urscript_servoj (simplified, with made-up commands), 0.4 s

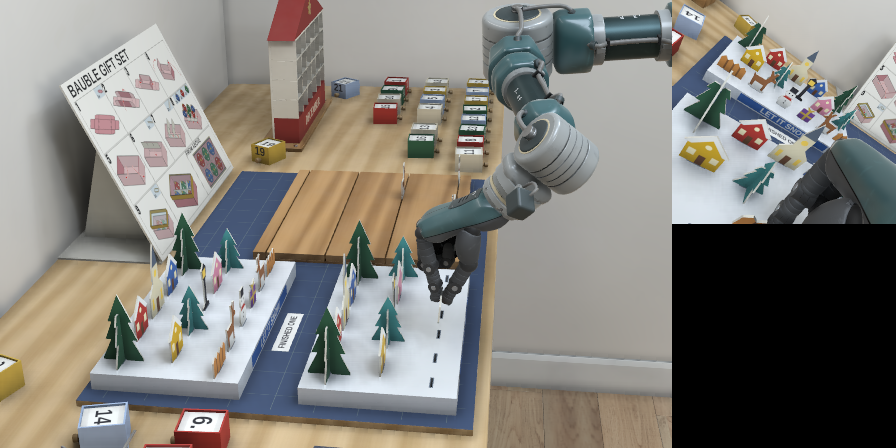R joints 87 3 -99 101 45 -98 112, 503 138 97, 11 -2 -99, 97 -22 11, 0, tips 15 38 125, 18 49 125, 7 45 63, -10 43 56, -22 41 51. Torso joints 667. Base. Camera 498 1237 654, 11 -91 -39, -99 -11 -2
servoj([1.5244, 0.0552, -1.7288, 1.7637, 0.7856, -1.7097, 1.9504])
rq_move(255)
set_thumb([0.015, 0.038, 0.125])
set_index([0.018, 0.049, 0.125])
set_middle([0.007, 0.045, 0.063])
set_ring([-0.010, 0.043, 0.056])
set_little([-0.022, 0.041, 0.051])
set_torso([0.667])
set_base([0.000, 0.000, 0.0000])

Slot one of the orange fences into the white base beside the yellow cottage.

servoj([1.4073, -0.1793, -1.6522, 1.4738, 0.6741, -1.7306, 1.8502])
set_thumb([0.018, 0.050, 0.121])
set_index([0.018, 0.045, 0.123])
set_torso([0.663])
